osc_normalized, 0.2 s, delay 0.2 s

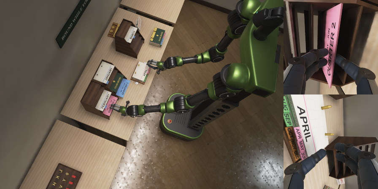R 544 -84 103, 91 -3 -42, 42 -2 91, 18, tips 0 -18 146, 12 17 147, -12 17 146. L 698 381 90, 92 -4 -39, -39 1 -92, 11, tips 0 15 145, 12 -13 147, -12 -14 147. Base. Camera 434 808 1723, 5 -35 -94, -94 -32 7

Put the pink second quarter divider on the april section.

[0.135, -0.214, 0.126, 0.000, 0.000, 0.000, 0.72, 0.000, 0.000, 0.000, 0.000, 0.000, 0.000, 0.000, 0.000, 0.000, -0.005, -0.002, 0.019, -0.008, -0.135, -0.002, 1.00, 0.000, -0.011, 0.002, 0.000, 0.016, 0.001, 0.000, 0.017, 0.001, 0.000, 0.000, 0.000]
